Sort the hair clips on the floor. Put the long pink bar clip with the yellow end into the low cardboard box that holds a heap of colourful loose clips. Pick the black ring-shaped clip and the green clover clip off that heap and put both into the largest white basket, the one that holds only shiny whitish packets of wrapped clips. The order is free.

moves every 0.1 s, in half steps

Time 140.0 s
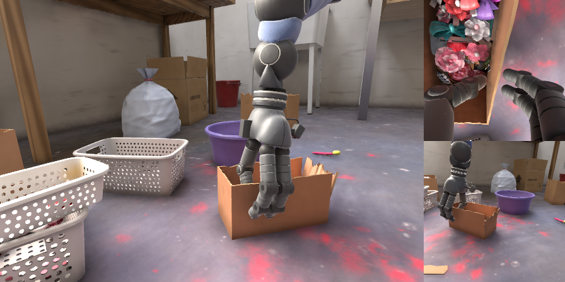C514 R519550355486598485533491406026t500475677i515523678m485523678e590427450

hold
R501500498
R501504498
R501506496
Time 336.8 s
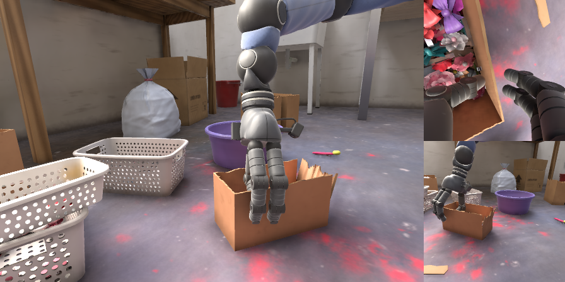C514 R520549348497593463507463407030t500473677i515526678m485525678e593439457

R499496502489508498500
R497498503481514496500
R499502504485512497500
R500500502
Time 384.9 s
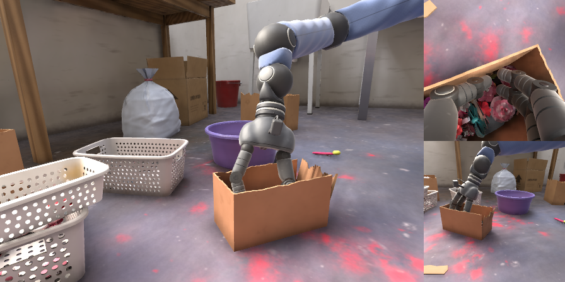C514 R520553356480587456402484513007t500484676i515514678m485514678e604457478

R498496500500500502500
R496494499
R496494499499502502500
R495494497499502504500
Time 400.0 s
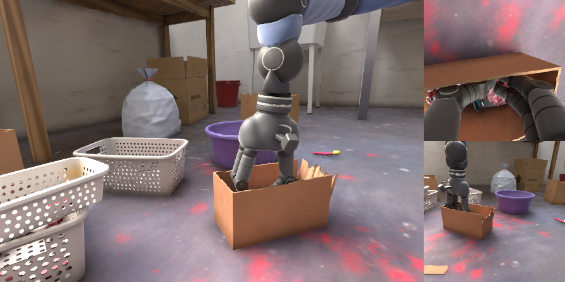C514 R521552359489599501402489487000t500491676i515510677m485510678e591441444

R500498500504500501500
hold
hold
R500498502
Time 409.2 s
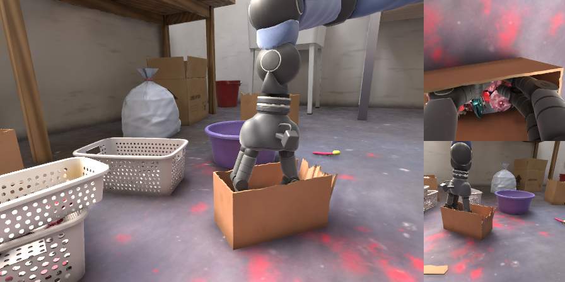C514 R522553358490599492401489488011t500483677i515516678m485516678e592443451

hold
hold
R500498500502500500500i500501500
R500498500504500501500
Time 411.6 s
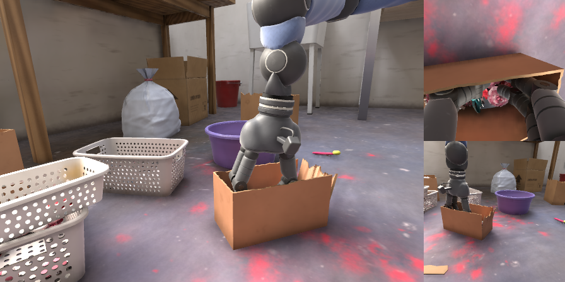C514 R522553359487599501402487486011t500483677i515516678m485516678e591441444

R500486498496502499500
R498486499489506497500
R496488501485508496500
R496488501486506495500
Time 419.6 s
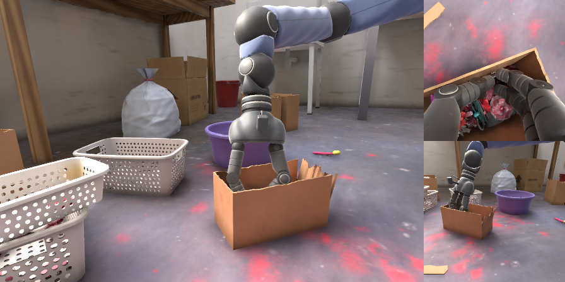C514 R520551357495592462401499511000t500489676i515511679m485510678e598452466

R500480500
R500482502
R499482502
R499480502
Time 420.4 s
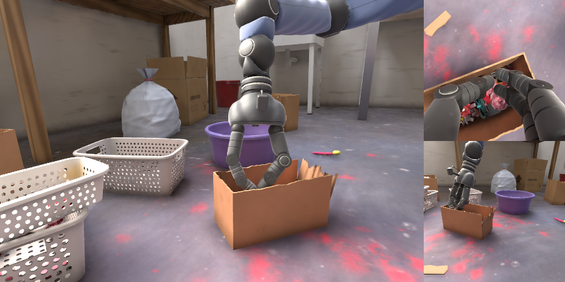C514 R520542358495592462401499511000t500489676i515511679m485510678e598448469

R500462508
R499458506
R501450504502500501500e495472503
R499440504505498503500
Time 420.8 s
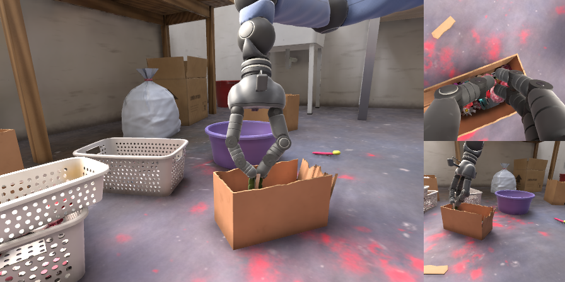C514 R520533360494593463401499511000t500489676i515511679m485510678e597443471

R499436504505498505500
R499436504503498505500
R496438507503498505500
R488438511505498505500
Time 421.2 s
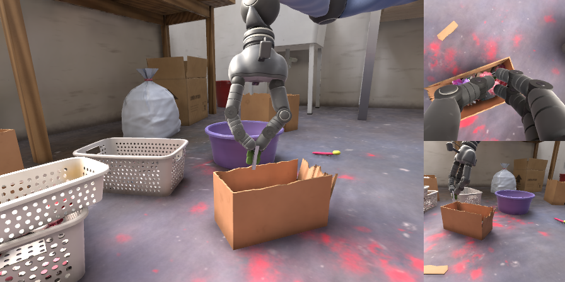C514 R519520361491593465401494510000t500489676i515511679m485510678e597436473

R478448520508496506500
R466462529508496508500
R456478538509496510500e495476495
R450490539511496512500e496480493
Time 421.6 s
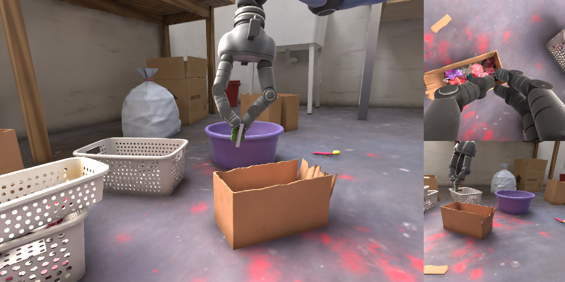C514 R512512368486594470401488506000t500489676i515511679m485510678e596429473

R448494541511496512500e496482493
R449496543509496512500
R447494544509496512500
R448496541511496512500
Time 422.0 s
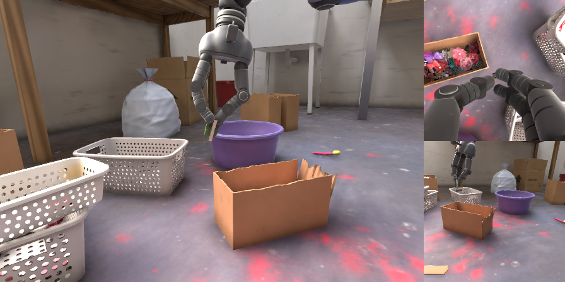C514 R500511378479595476402479502000t500489676i515511679m485510678e595426472

R448498541511496512500
R447496544509496512500
R447494544509496512500
R449494543510496514500
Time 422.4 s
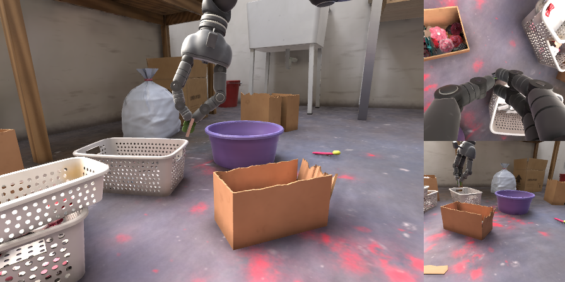C514 R487511387473595482404472496000t500489676i515511679m485510678e595424471

R448494541510496514500
R449496543511496512500e497494488
R449496543511496512500e497492488
R448496541510496514500e499496494
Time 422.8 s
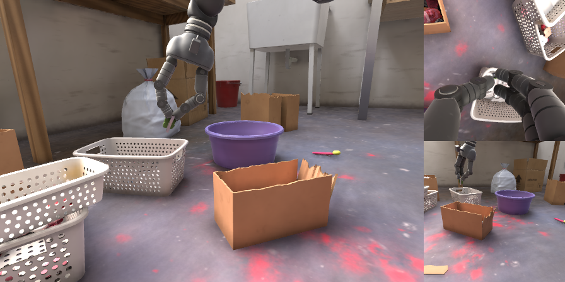C514 R475511397465593488407464491000t500489676i515511679m485510678e594421469

R448496541510496514500
R448494541509496512500
R448494541509496512500
R448496541509496512500
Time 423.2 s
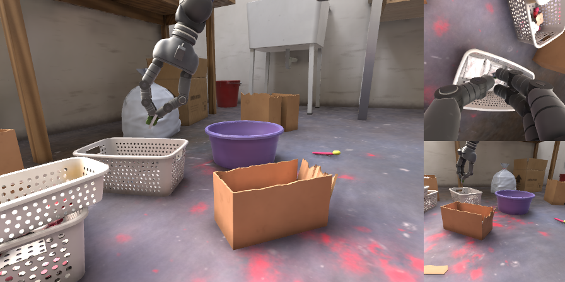C514 R463511407457590493411457485000t500489676i515511679m485510678e593421467

R452500540509496512500
R457506535509496512500
R467516526507498511500
R474524521506498507500
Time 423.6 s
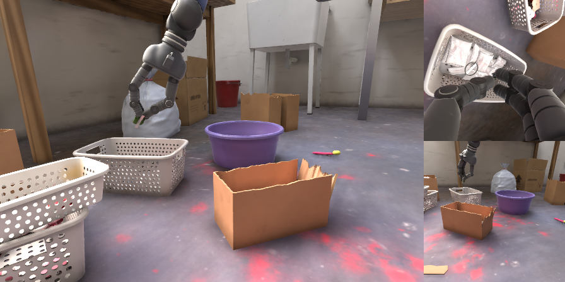C514 R453513415451587497415452480000t500489676i515511679m485510678e593422464

R483534514503498505500
R492540508
R497544505e499528486
R500542500
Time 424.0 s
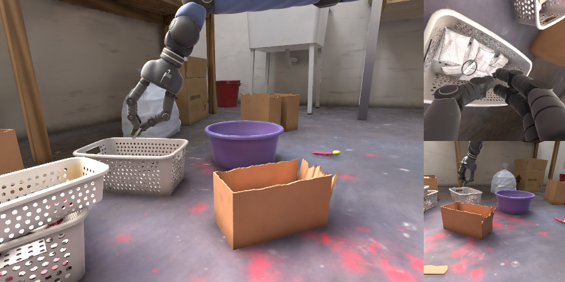C514 R450522417450586498416450478000t500489676i515511679m485510678e592427461

R502540500500500502500
R502536500
R502526500
R502518500
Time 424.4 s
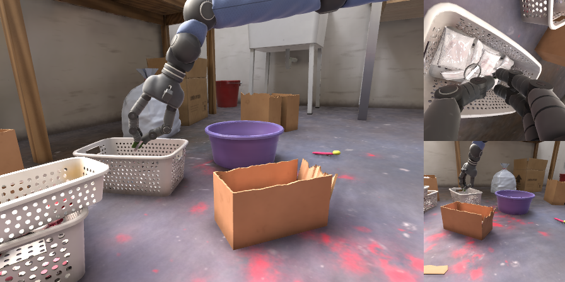C514 R450531417449586498416450478000t500489676i515511679m485510678e593432460

R502518500
R502518500
R502518500
R500516500
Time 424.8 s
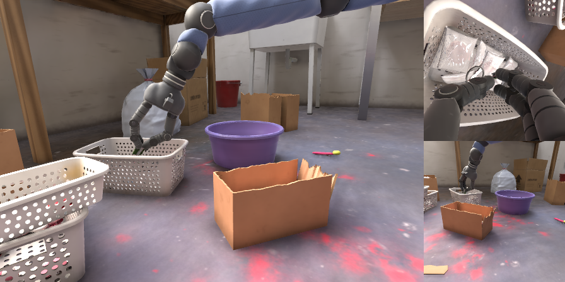C514 R450536417449586498416450478000t500489676i515511679m485510678e593435459

R500516500
R502516500
R502508500
hold
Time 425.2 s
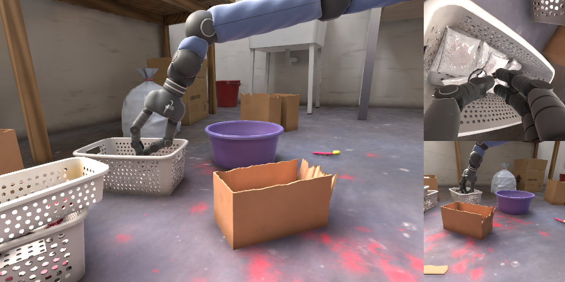C514 R450540417449586498416450478000t500489676i515511679m485510678e593437458

hold
hold
hold
R502502500
R502506500
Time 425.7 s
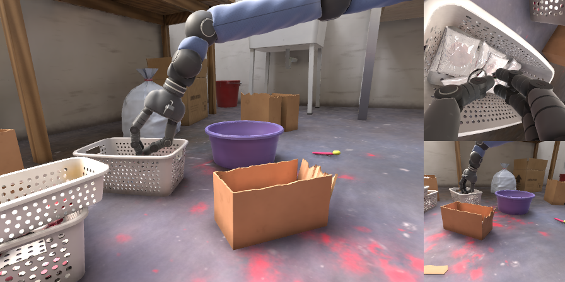C514 R450540417449586498416450478000t500489676i515511679m485510678e593438458

R502508500
R500506500
R500506500
R502506500
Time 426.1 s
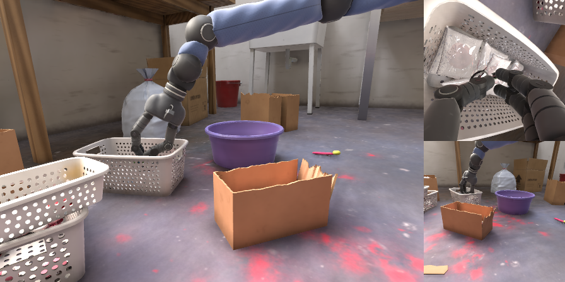C514 R450543417449586498416450478000t500489676i515511679m485510678e593439457

R502506500
R500506500
R500502500
R502498500
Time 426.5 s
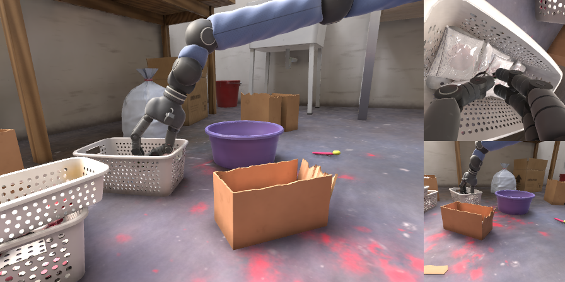C514 R450545417449586498416450478000t500489676i515511679m485510678e593440456

hold
hold
Rt500501500
Ri500499500
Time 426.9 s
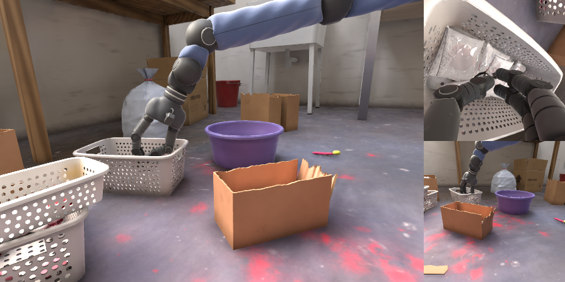C514 R450545417449586498416450478000t500489676i515511679m485510678e593440456

Rt500499500i500501500m500501500
Rt500498500i500502500m500503500
Rt500496500i500504500m500504500
Rt500495500i500505500m500505500
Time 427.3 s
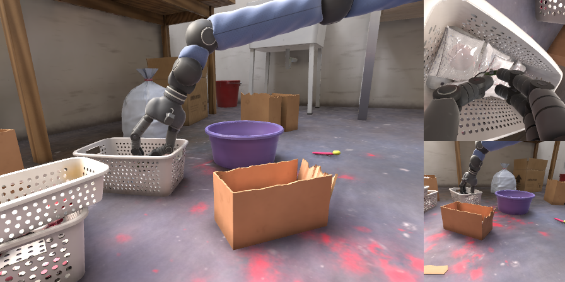C514 R450545417449586498416450478004t500486677i515513679m485512678e593440456

Rt500488500i500512500m500512501
hold
Ri500507499m500508500
hold
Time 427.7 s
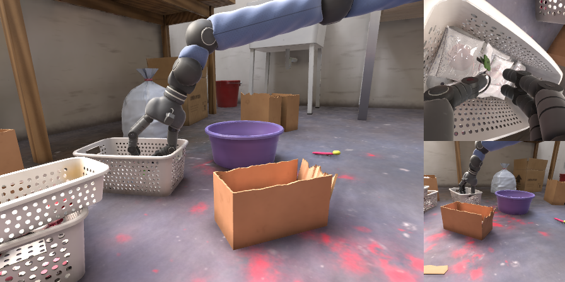C514 R450545417449586498416450478025t500475677i515523678m485523678e593440456

hold
hold
hold
hold
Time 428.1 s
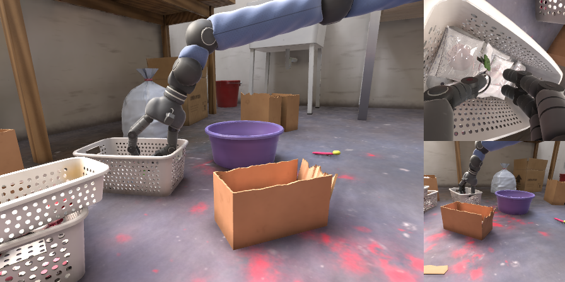C514 R450545417449586498416450478026t500475677i515523678m485523678e593440456

hold
hold
hold
hold
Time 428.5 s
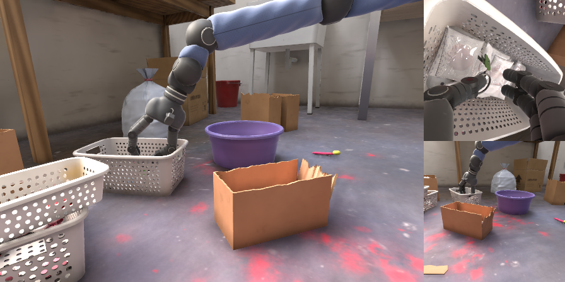C514 R450545417449586498416450478026t500475677i515523678m485523678e593440456

hold
hold
hold
hold
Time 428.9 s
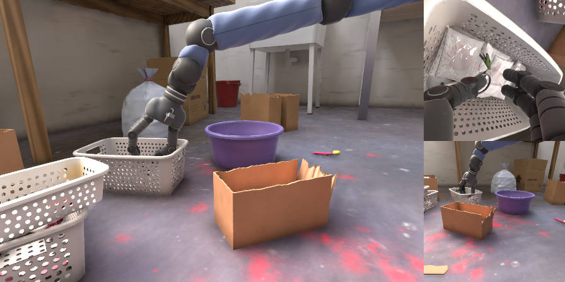C514 R450545417449586498416450478026t500475677i515523678m485523678e593440456

hold
hold
hold
hold
hold
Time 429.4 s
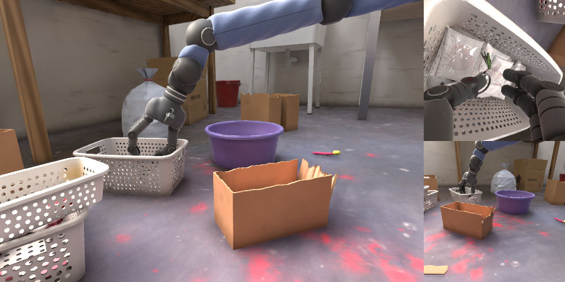C514 R450545417449586498416450478026t500475677i515523678m485523678e593440456

R506470501e497484505
R510440500
R517412502
R530406503501498498500
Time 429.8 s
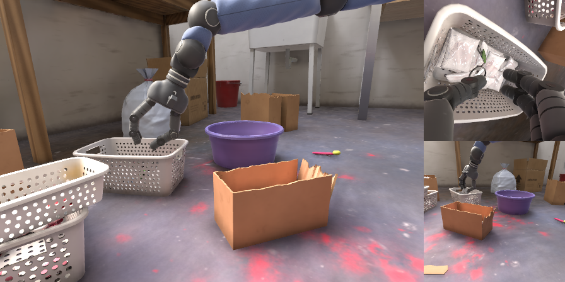C514 R454531418449586498417449478026t500475677i515524678m485523678e594433464

R543404506503496497500
R555406507503494495500e516448564
R567418513505492495500e518448564
R576430517504490493500t500495500i500505500m500505500
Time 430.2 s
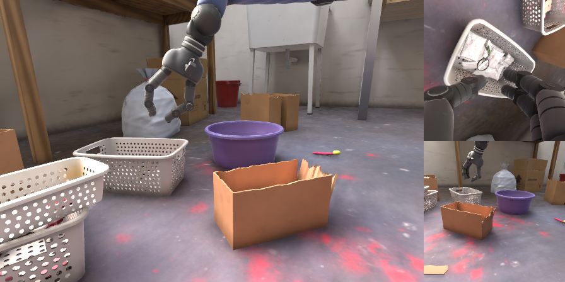C514 R467513419450587498417452472026t500475677i515524678m485523678e597421480

R586446524504490493500t500492500i500507500m500508500
R594462531506488490500t500493500i500507500
R597480536506488490500e534484574
R600494538506488490500e536488572
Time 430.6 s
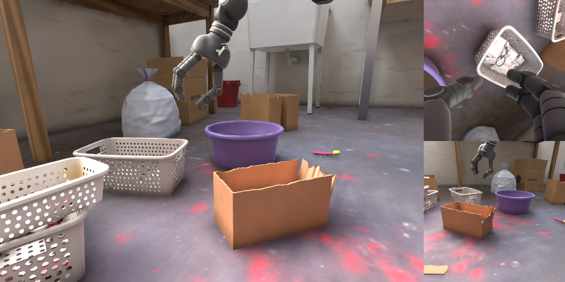C514 R488506427454589498418457463041t500468677i515531678m485531678e606415498

R600500538506488490500e537496567
R598500538508488490500e537498561
R598502540508486490500
R598500538506486490500
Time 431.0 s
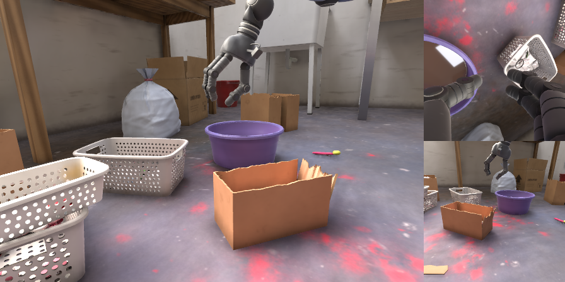C514 R510507435459591499420463453041t500467677i515531678m485531678e616414513

R600506539506488490500e545500557
R600504539506488492500e547494557
R600502539508488490500
R598498538508488490500
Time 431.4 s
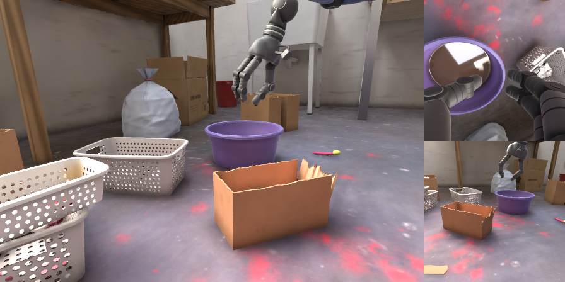C514 R532508443464593500423470444041t500467677i515531678m485531678e627413527

R600502538506488490500
R600504539506486490500
R600502539508486490500
R600502539508488492500e552496543
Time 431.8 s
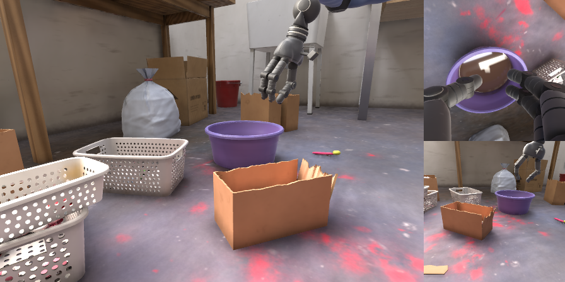C514 R554509452468595501428477435041t500467677i515531678m485531678e638414538

R600502539506488492500e556496544
R598502538506488490500e555504542
R598504538508488490500e556504538
R598502538508488490500
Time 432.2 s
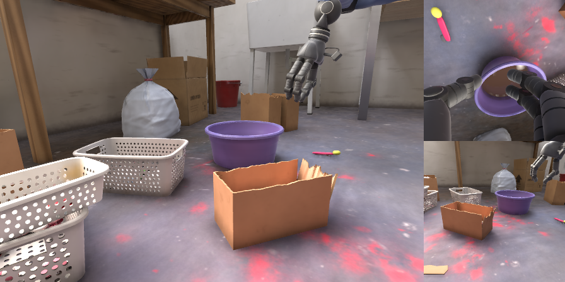C514 R576510460473596503433484427041t500467677i515531678m485531678e651413547

R600506538506488490500
R600510538506488490500
R595522537506488490500
R589536534506488490500
